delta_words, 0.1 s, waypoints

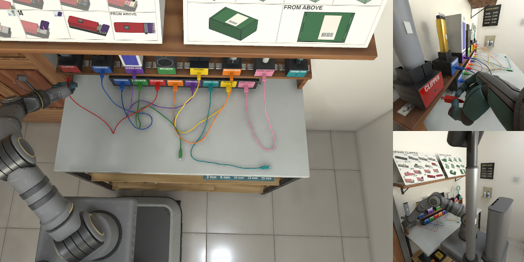R -465 1020 495, 1 69 73, 100 1 -2, 2, tips 14 26 91, 16 44 92, 6 38 52. Base. Camera 1145, 0 96 29, 100 0 0

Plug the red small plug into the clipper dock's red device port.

R right 2 up 4 away 4 tipaway 2 cw 4 tipright 2 close 2t502516492i503485489m500500500 B500500500
